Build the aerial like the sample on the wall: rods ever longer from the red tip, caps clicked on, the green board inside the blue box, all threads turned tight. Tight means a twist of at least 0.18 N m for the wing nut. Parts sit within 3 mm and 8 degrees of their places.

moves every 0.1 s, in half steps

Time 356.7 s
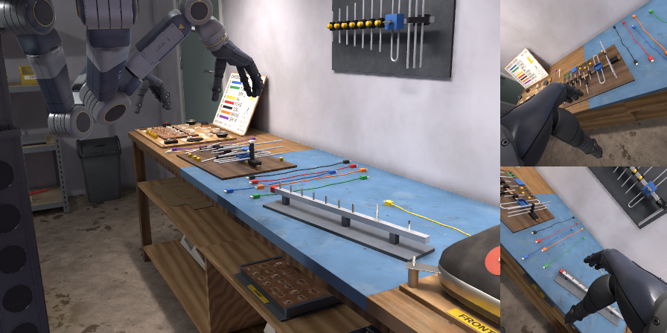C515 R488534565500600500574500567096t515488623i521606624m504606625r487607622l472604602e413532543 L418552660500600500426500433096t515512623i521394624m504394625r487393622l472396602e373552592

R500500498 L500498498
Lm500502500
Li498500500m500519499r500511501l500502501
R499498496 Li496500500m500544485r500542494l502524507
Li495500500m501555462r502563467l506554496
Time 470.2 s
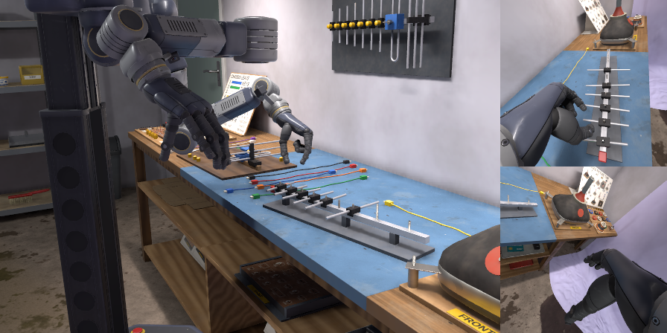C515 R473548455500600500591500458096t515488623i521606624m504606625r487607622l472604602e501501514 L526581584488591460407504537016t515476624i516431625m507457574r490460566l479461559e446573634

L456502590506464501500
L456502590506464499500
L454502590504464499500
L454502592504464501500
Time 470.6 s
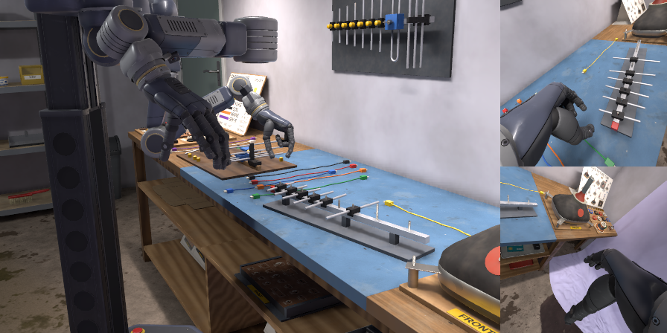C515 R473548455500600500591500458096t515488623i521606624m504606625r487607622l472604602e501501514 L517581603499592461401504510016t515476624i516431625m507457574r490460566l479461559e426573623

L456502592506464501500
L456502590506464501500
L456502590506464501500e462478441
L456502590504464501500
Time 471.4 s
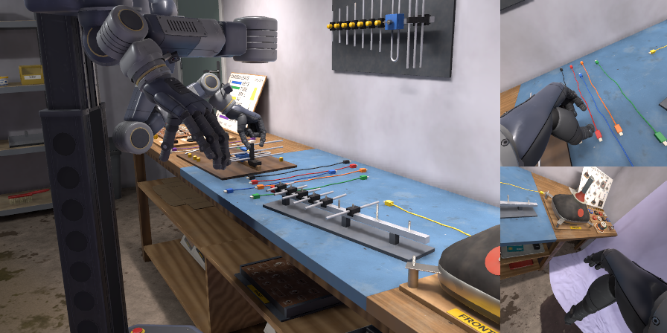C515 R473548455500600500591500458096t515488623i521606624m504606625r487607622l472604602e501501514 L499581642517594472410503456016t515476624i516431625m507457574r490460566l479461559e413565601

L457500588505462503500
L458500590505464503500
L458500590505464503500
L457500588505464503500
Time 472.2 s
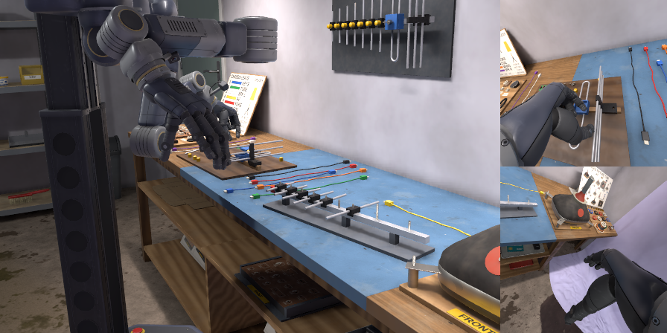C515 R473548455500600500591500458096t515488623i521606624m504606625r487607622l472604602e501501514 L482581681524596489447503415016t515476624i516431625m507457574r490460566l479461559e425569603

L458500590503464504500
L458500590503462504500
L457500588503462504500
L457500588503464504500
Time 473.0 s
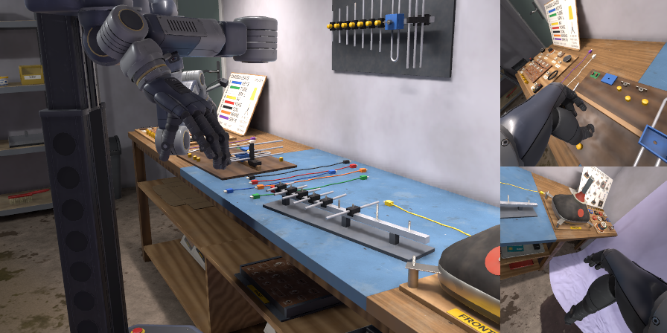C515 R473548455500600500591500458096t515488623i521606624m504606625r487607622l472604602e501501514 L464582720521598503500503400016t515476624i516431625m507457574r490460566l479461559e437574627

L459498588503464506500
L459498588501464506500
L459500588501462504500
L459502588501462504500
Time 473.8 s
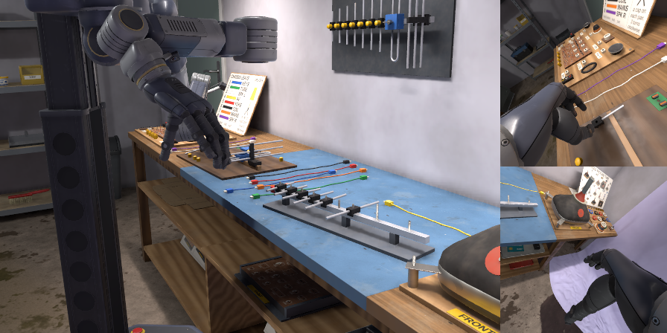C515 R473548455500600500591500458096t515488623i521606624m504606625r487607622l472604602e501501514 L448589755512599510547503412016t515476624i516431625m507457574r490460566l479461559e446568653

L491564518502492502500
L497562505
L500544498
L498520498500500500500
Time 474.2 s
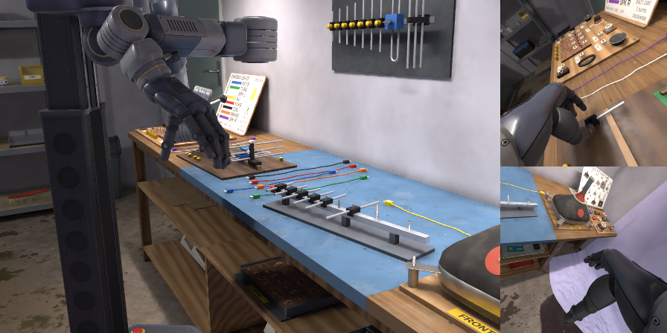C515 R473548455500600500591500458096t515488623i521606624m504606625r487607622l472604602e501501514 L447600757511599511549504413016t515476624i516431625m507457574r490460566l479461559e446569652

L498504498
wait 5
L498500498
hold
hold
hold
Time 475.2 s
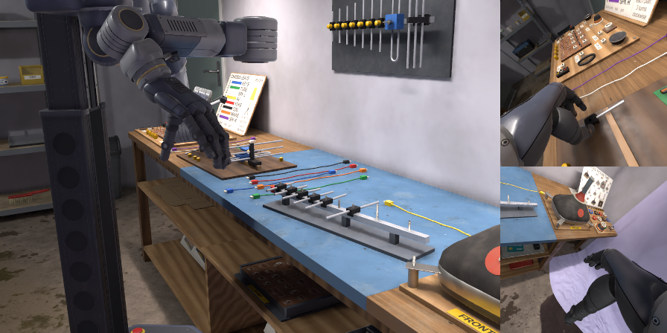C515 R473548455500600500591500458096t515488623i521606624m504606625r487607622l472604602e501501514 L447601756511599511549504413016t515476624i516431625m507457574r490460566l479461559e446569652

L500508498
L500518498
L500524498
L498522498
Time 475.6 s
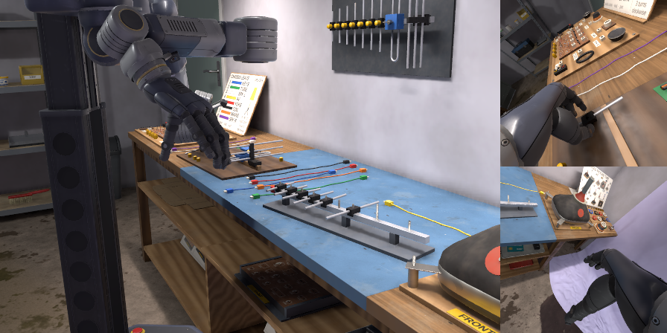C515 R473548455500600500591500458096t515488623i521606624m504606625r487607622l472604602e501501514 L447605756511599511549504413016t515476624i516431625m507457574r490460566l479461559e446569651

L498514498
hold
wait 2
Lt500496500i500504500
hold
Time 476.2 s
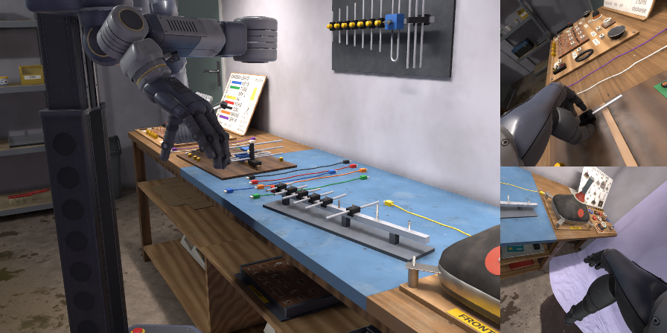C515 R473548455500600500591500458096t515488623i521606624m504606625r487607622l472604602e501501514 L447606756511599511549504413015t515475624i516432625m507457574r490460566l479461559e445569650

Lt500496500i500504500
Lt500496500i500504500
Li500504500
Lt500497500i500505500
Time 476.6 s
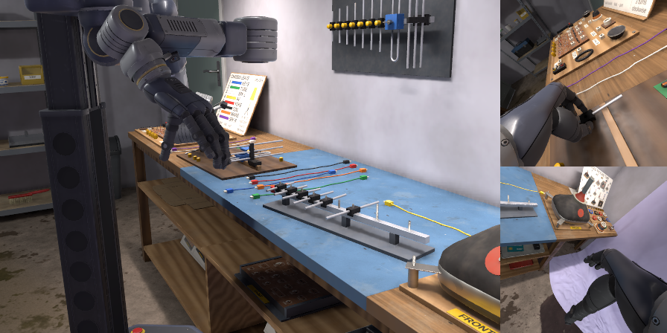C515 R473548455500600500591500458096t515488623i521606624m504606625r487607622l472604602e501501514 L447606756511599511549504413008t515470624i516437625m507457574r490460566l479461559e445569650

Lt500497500i500505500
Lt500501500i500501500
Lt500496499i500504498r500500499
Lt500492498i501508497m500500497r500500497l500500498
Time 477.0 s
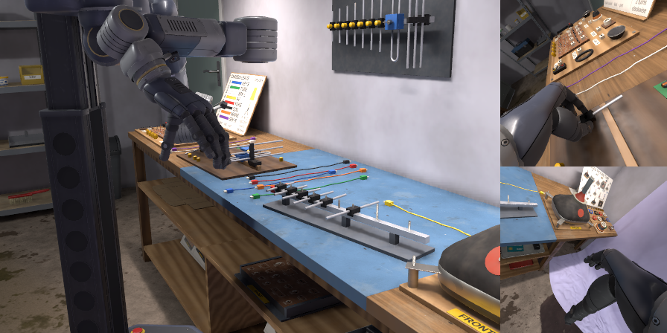C515 R473548455500600500591500458096t515488623i521606624m504606625r487607622l472604602e501501514 L447606756511599511549504413007t515470624i516439625m507457574r490460566l479461559e445569650

Lt501488497i502510497l501500497
Lm500500497r500500497
L498490500t501489497i501510497m500500497r500500497l501499497
L498476500i501511497m500500497r500500497
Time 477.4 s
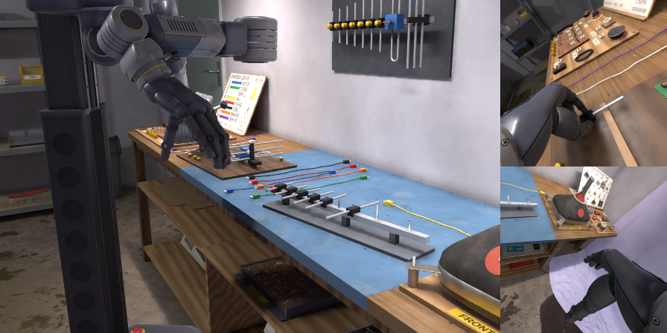C515 R473548455500600500591500458096t515488623i521606624m504606625r487607622l472604602e501501514 L447605756511599511549504413005t515468624i516440625m507457570r490460562l479461556e445569650

L498466500m500500497r500500497l500500498
L500464500m500500497r500500497l500500498
L500472498
Lm500500497r500499498l500499498
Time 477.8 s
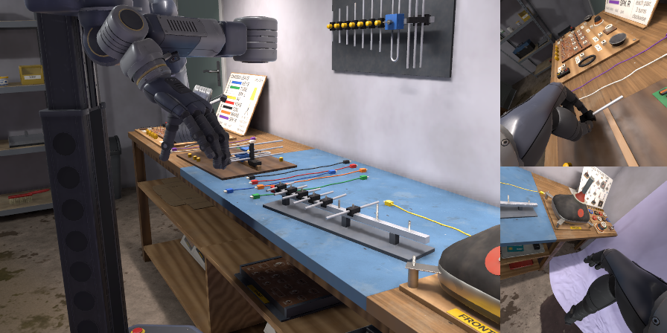C515 R473548455500600500591500458096t515488623i521606624m504606625r487607622l472604602e501501514 L447599756511599511549504413005t515468624i516440625m507457567r491460559l479460553e446569652

hold
L498500500
L498498500m500499498r499499499l500499499
L498484498
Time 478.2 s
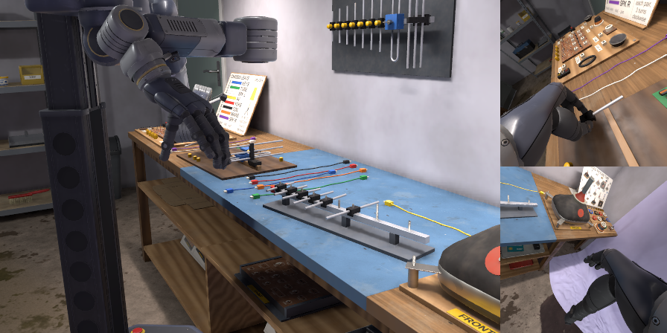C515 R473548455500600500591500458096t515488623i521606624m504606625r487607622l472604602e501501514 L447598756511599511549504413005t515468624i516440625m507456564r490459557l478459552e446569652

L499458496
L506436485500506500500m500499499r500499499l500499499
L513426469500512500500
L522436446500520500500
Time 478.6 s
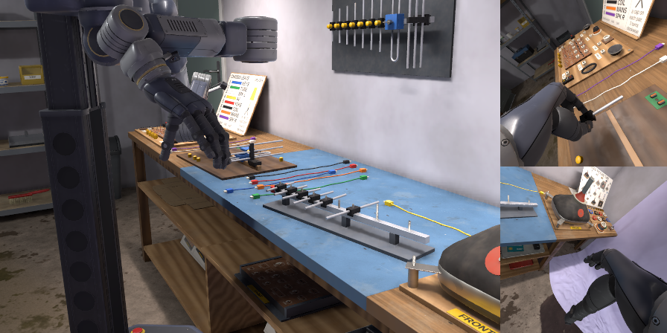C515 R473548455500600500591500458096t515488623i521606624m504606625r487607622l472604602e501501514 L450585752511599511544505410006t515468624i516440625m507455563r490458556l478458551e447568652

L532458424498530500500
L538480411498536500500
L542494408498538500500
L542500406498538500500
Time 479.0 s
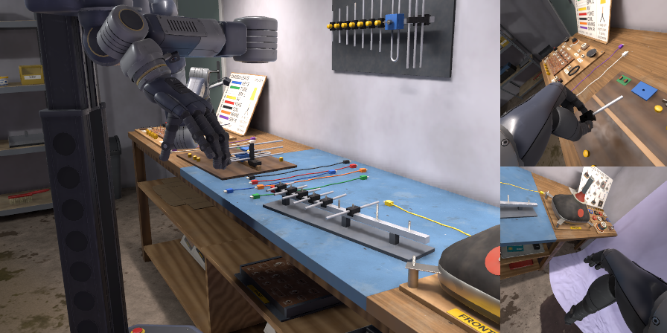C515 R473548455500600500591500458096t515488623i521606624m504606625r487607622l472604602e501501514 L458581733513599507519504402006t515468624i516440625m507455563r490458556l478458551e443572640

L544500406498538502500
L542500406498538502500
L542502406498538500500
L542502406498538500500
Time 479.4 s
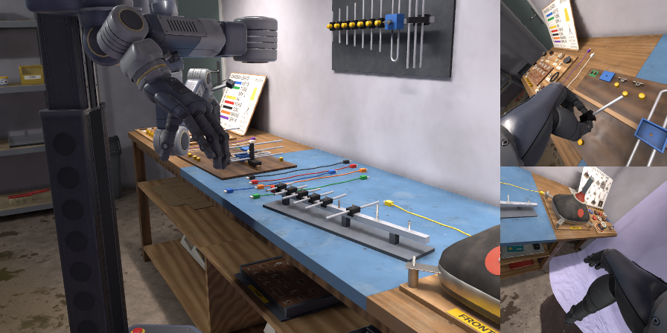C515 R473548455500600500591500458096t515488623i521606624m504606625r487607622l472604602e501501514 L468581712512599503491504400006t515468624i516440625m507455563r490458556l478458551e437574625

L544500406500538500500
L544500406500536500500
L542502406498536500500
L542500408498538500500e466486451
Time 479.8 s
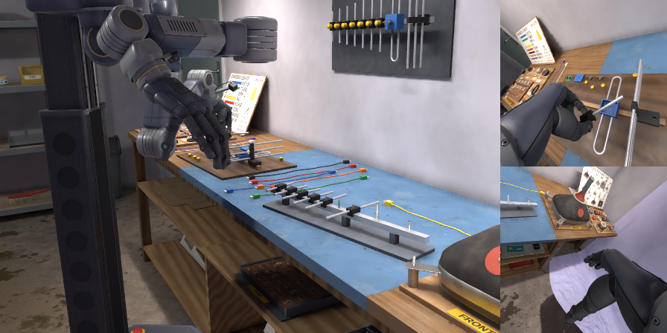C515 R473548455500600500591500458096t515488623i521606624m504606625r487607622l472604602e501501514 L478581691512599500464504407006t515468624i516440625m507455563r490458556l478458551e428572612

L542500408498538500500e466484455
L542500408500536502500e461484462
L542500408500538502500
L542500408500538500500
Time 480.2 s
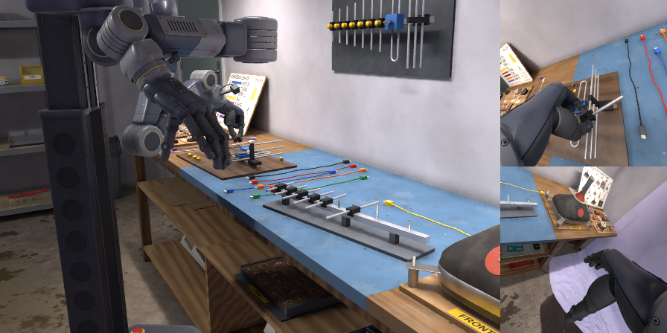C515 R473548455500600500591500458096t515488623i521606624m504606625r487607622l472604602e501501514 L487581671510599497439504421006t515468624i516440625m507455563r490458556l478458551e419568604

L542500408500536500500
L542500408500536500500
L542500408498538500500
L542500408498538500500
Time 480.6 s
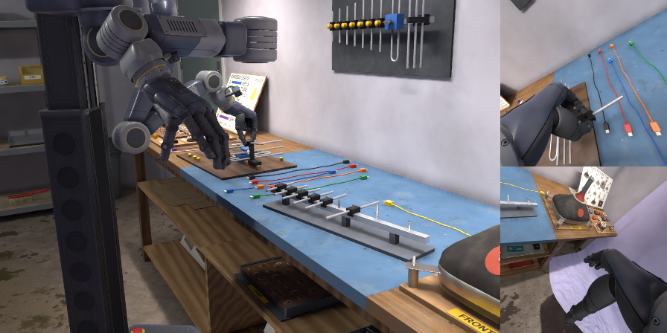C515 R473548455500600500591500458096t515488623i521606624m504606625r487607622l472604602e501501514 L497581650508600495419504441006t515468624i516440625m507455563r490458556l478458551e411566603

L542500408500536500500
L542500408500536500500
L542500408500538500500
L542500408500538500500
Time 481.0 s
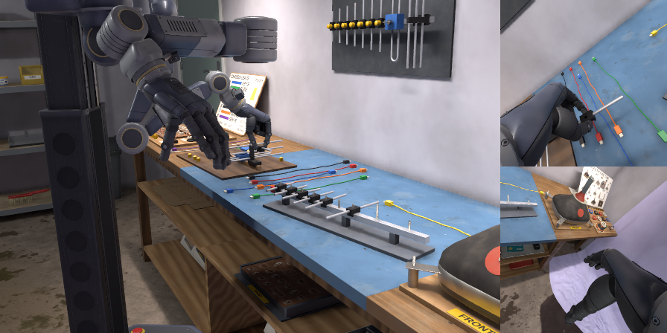C515 R473548455500600500591500458096t515488623i521606624m504606625r487607622l472604602e501501514 L506581630506600494406504466006t515468624i516440625m507455563r490458556l478458551e411568611

L542500408500536500500
L542500410500536500500
L542498408500536500500
L542498408500538500500
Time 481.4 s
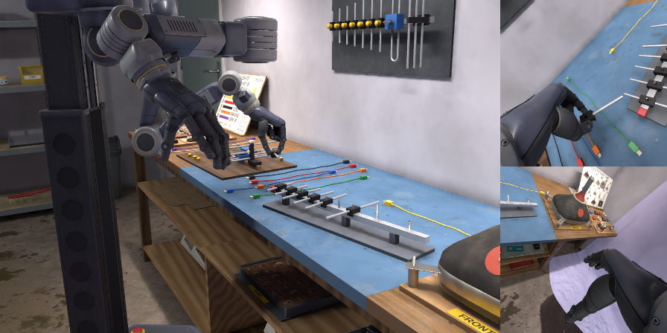C515 R473548455500600500591500458096t515488623i521606624m504606625r487607622l472604602e501501514 L516581609504600494400503492006t515468624i516440625m507455563r490458556l478458551e421572622

L542498408500538500500
L542498408500536500500
L542498408500536498500
L542500408500538498500e602488540
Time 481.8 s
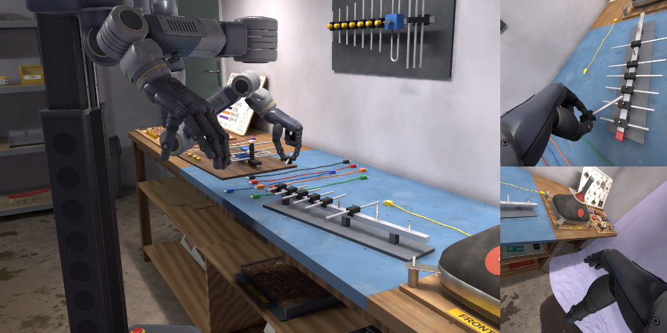C515 R473548455500600500591500458096t515488623i521606624m504606625r487607622l472604602e501501514 L525581589502600494402503521006t515468624i516440625m507455563r490458556l478458551e441573632

L542498408500538500500
L542498408500536500500
L542498406500536498500
L542498406498536498500
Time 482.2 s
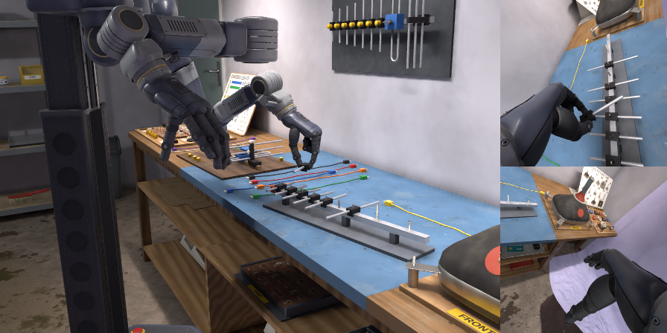C515 R473548455500600500591500458096t515488623i521606624m504606625r487607622l472604602e501501514 L535581569500600496412502547006t515468624i516440625m507455563r490458556l478458551e464568636

L542496408498538498500
L544496408498538498500
L544496408498536498500
L542504410498534498500
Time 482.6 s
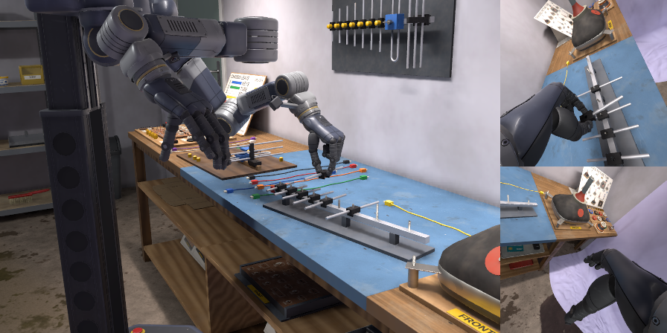C515 R473548455500600500591500458096t515488623i521606624m504606625r487607622l472604602e501501514 L544581548499600496428502569006t515468624i516440626m507455563r490458556l478458551e482558630

L539514415497534496500
L530528436497526496500
L517542467498514498500
L506538489
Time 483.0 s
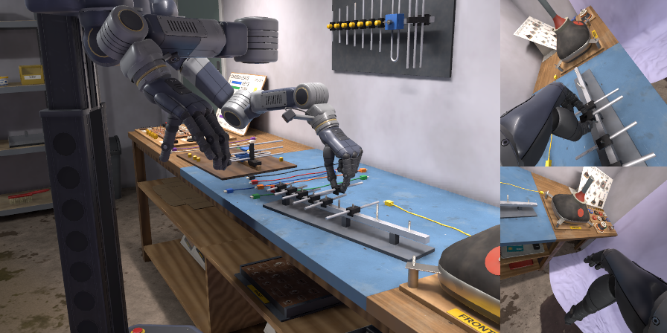C515 R473548454500600500591500458096t515488623i521606624m504606625r487607622l472604602e501501513 L550589536499600497440502580006t515468624i516440626m507455563r490458556l478458551e490551621

L500520500498502498500
hold
hold
hold
hold
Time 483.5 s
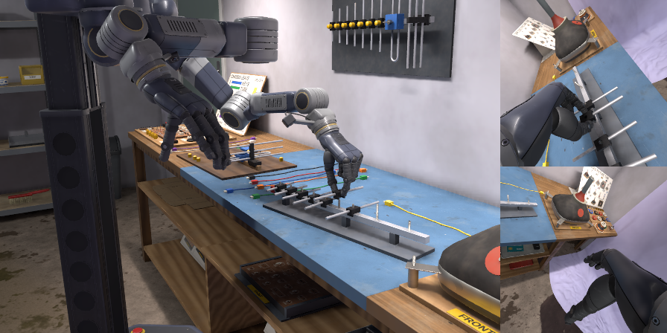C515 R473548454500600500591500458096t515488623i521606624m504606625r487607622l472604602e501501513 L550590536499600496441503580006t515468624i516440626m507455563r490458556l478458551e489551621

hold
L499498504
hold
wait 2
L496504503500498498500
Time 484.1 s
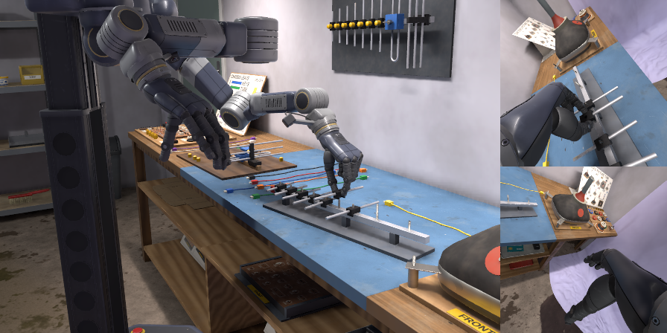C515 R473548455500600500591500458096t515488623i521606624m504606625r487607622l472604602e501501513 L550590537500600496440503580006t515468624i516440626m507455563r490458556l478458551e489552621

L496510501
L496512501498500498500
L496510503
L499508504
